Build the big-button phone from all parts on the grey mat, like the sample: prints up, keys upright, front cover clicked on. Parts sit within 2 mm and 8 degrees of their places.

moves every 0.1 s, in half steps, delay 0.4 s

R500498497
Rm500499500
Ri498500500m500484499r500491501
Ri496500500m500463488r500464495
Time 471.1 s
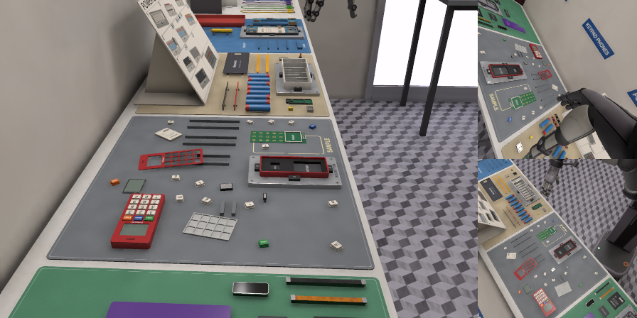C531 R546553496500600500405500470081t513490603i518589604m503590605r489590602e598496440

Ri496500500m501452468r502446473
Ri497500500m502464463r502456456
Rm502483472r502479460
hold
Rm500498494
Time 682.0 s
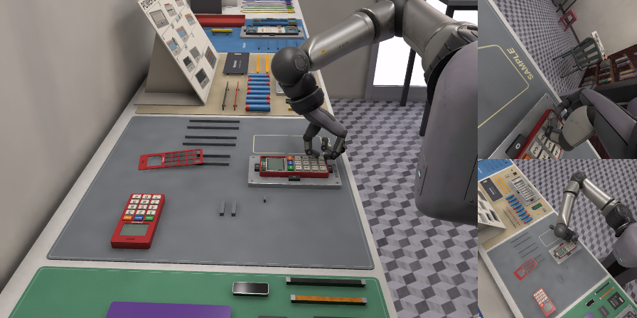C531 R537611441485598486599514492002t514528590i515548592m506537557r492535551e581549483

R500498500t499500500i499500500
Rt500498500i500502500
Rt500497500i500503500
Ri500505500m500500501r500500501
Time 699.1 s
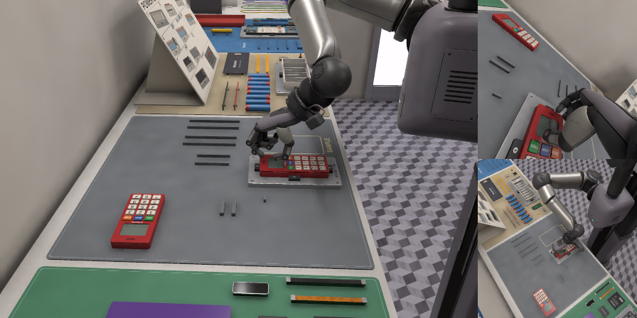C531 R511608438495600495410498543009t514524590i514555592m506536562r492534555e533536499

R520500499500584497500e499488454
R516502500499574496500e501490466
R516504500499562496500
R512506498499548496500
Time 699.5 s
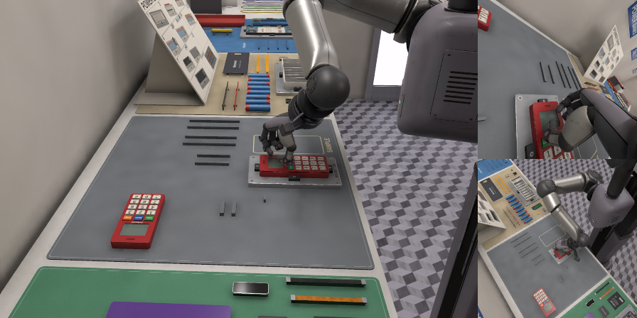C531 R514608437496600499446499584009t514524590i514555592m505536562r492534555e530533485

R509510498499532498500
R506512501500518500500
R503510500500508500500
hold
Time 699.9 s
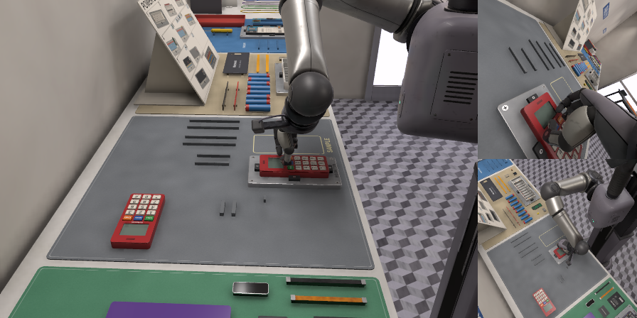C531 R518609437499600500493500600009t514524590i514555592m505536562r492534555e530532478

R500504500
hold
hold
hold
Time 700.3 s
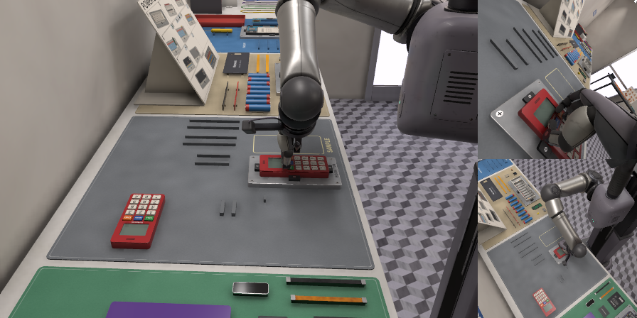C531 R519611437499600500504500600009t514524590i514555592m505536562r492534555e529533478

R502504499
R502510499
R502514499
R502516499t500500501
R500518500
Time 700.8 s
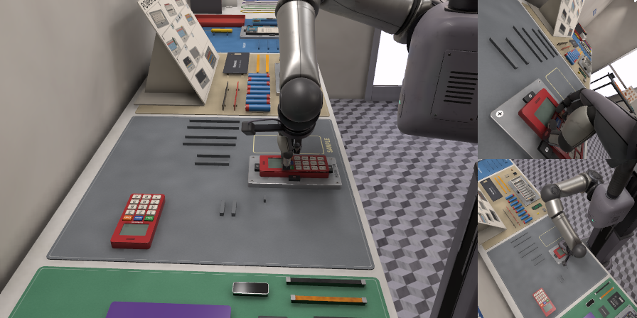C531 R519611438500600500504500600009t515524590i515555591m505536562r492534555e529533478

R500520500
R500522500t500499502
Rt500501501i500500501
Rt500503500i500497500m500500498r500500498
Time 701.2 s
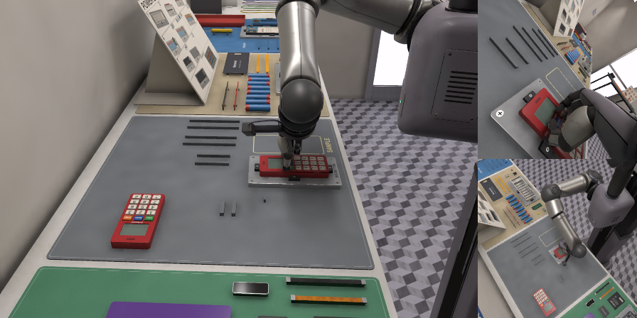C531 R519611438499600500504500600009t515524589i515555590m505536562r492534555e529534477

Rt500504500m500500497
R500514500r500500497
R499506498m500500497
R499498498m500500497r500500498
R499492498
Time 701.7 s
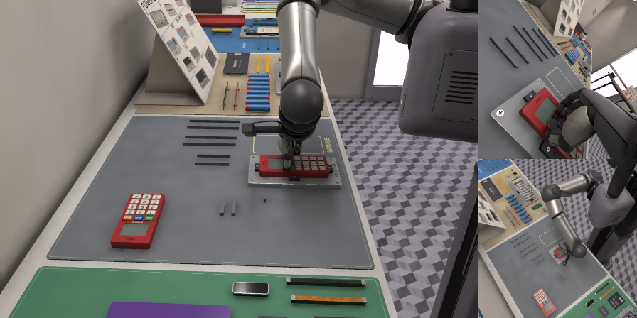C531 R519612437499600500504500600008t514525589i515555590m505536562r492534554e529534477

R496488508i500498500m500500497r500500498
R492486519r500500498
R485490530t500496501i499503501m500500505r500500504
R483496534i499503502
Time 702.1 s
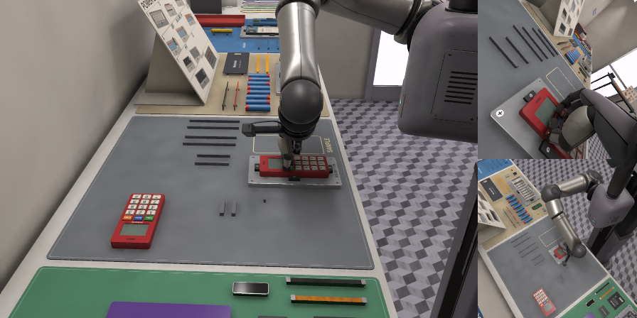C531 R519612438499600500504500600004t514527589i515553590m505537558r492534552e529534478

R486506527t500496501
R491510517m500500503
R496510508m500500501r500500501
R500506503
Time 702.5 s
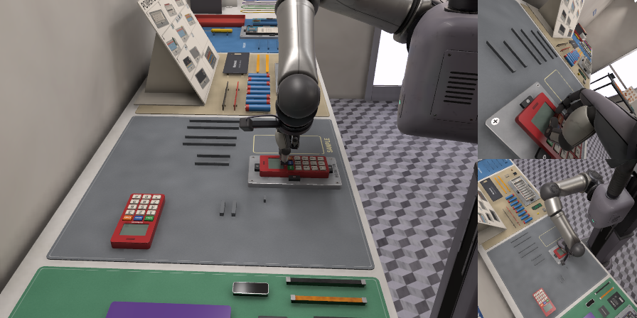C531 R517610441500600500504500600005t514527589i515553590m506536558r492533552e530532481

hold
hold
hold
Rt500505500i501495500
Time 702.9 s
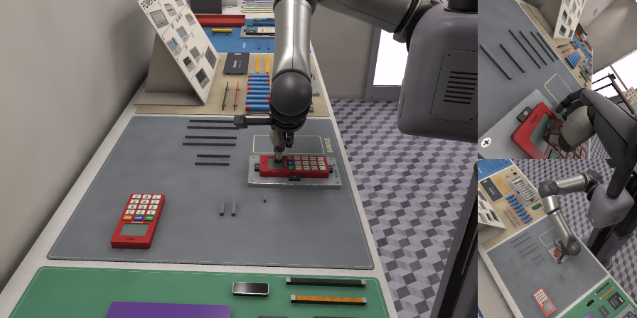C531 R515611444500600500504500600009t514524590i514555592m506536562r492534555e530533483

hold
Ri501495500
Ri500495500
Ri500495500
Rt500496500i500495499
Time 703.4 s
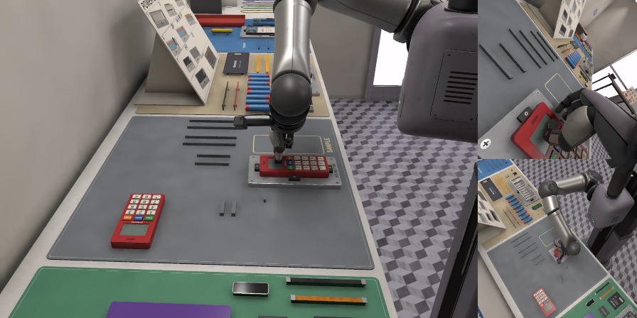C531 R515611444500600500504500600004t514527590i515551592m506536562r492534555e530533483

Rt500498500i500499499
Rt500500499i500498498m500500499r500500499
Rm500500498r500500498
Rt500502500m500500498
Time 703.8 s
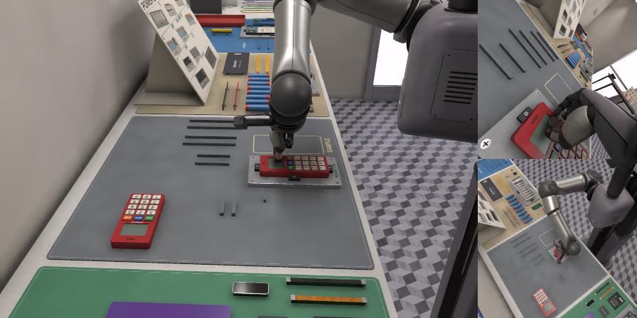C531 R515611444500600500504500600001t514528590i515547592m506536562r492534555e530533483

Rm500500498r500500498
Rt500501500i500497499m500500498
Rr500501498
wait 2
R500498497
R500496497
R500494497
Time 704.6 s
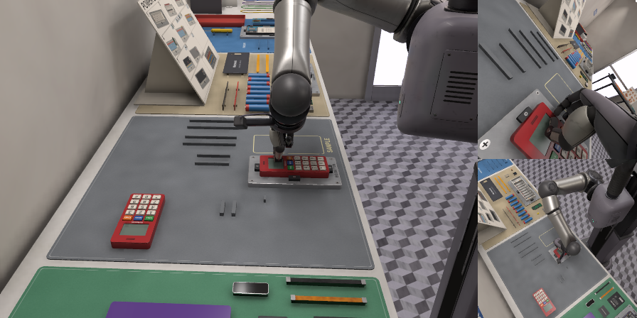C531 R515611444500600500504500600000t514529590i515547592m506536559r492535552e530533483

R502492499
hold
R500496500t500501500i500498499
R500498500
Rt500505501i500498501m500500504r500499504
Ri500498501
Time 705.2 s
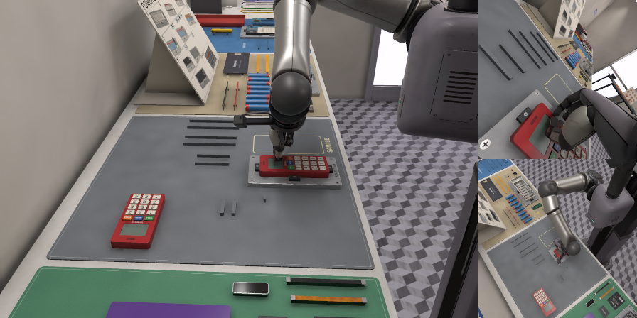C531 R515611444499600500504500600000t515529590i516545591m506536559r492535552e530532483

Rt500504501
Rt500505500
Rt500502498i500497498m500501500
Ri501497498m500500498r500500498
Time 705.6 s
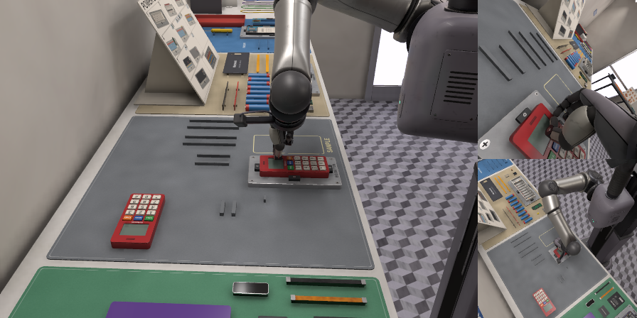C531 R515610444500600500504500600000t515531590i516543591m506536560r492534553e530532483

Rt501502498
R502498499r500500498
R502482499t500499500i499501499
R502462499t500492502i499510501m500500501r500500501
R512434498t499486501i497517500r500500502e522446503
R525414496t499486500i498516500m499500502e534428501
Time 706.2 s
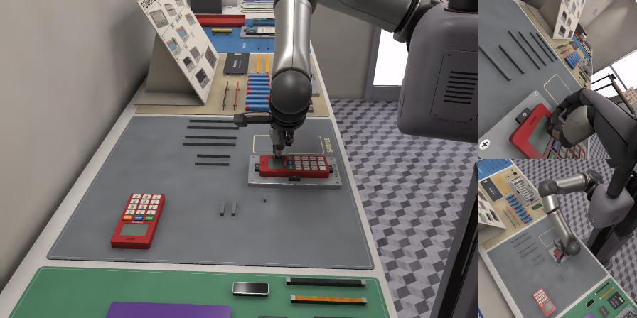C531 R515610444500600500504500600000t514533590i516542592m506536561r492534554e530532483

R538410493e542416495
R547420491e543424494
R543438494e536442497
R535456495
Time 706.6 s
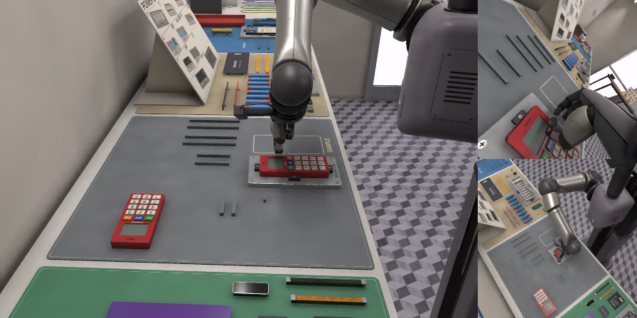C531 R516603444499600500504500600008t514524591i515554592m506536561r492534555e533525484

R522474498
R510486497
hold
hold
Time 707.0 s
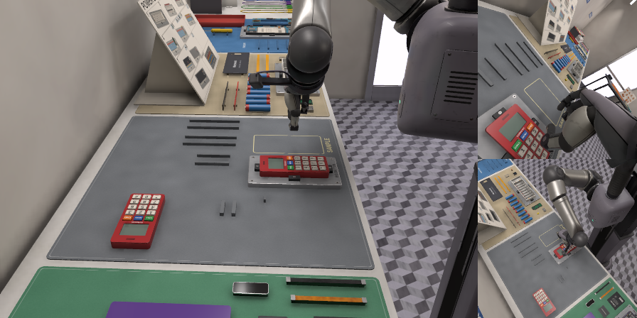C531 R523590443499600500504500600018t513518591i514561591m505536562r492534555e540514483

hold
hold
hold
hold
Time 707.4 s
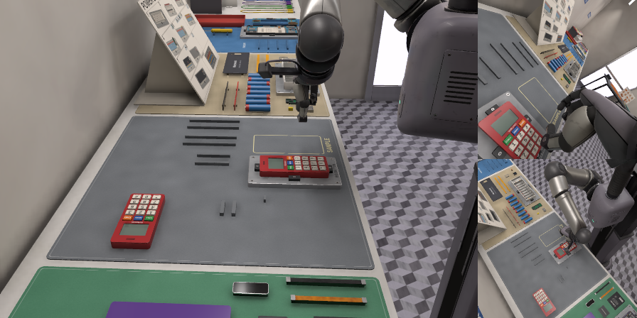C531 R525588443499600500504500600018t513518591i514561591m505536562r492534555e540513484

hold
hold
hold
hold
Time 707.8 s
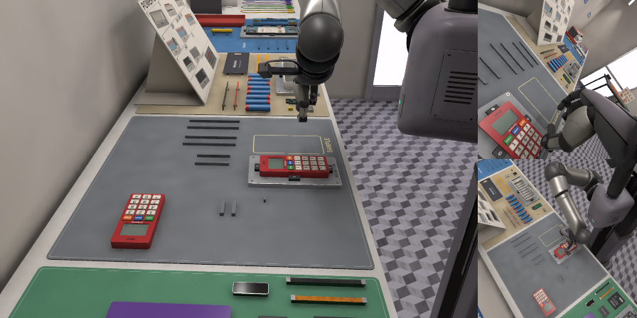C531 R525588443500600500504500600018t513518591i514561591m505536562r492534555e540513483

hold
hold
hold
hold
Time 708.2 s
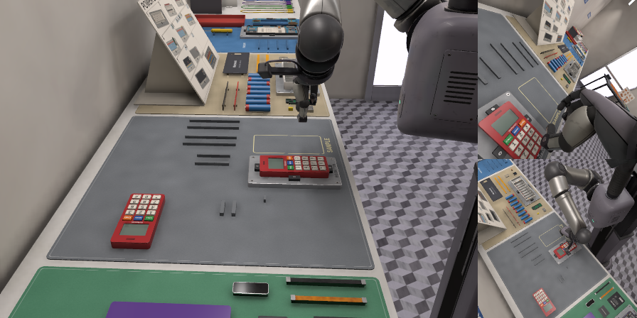C531 R525588443500600500504500600018t513518591i514561591m505536562r492534555e540513483

done
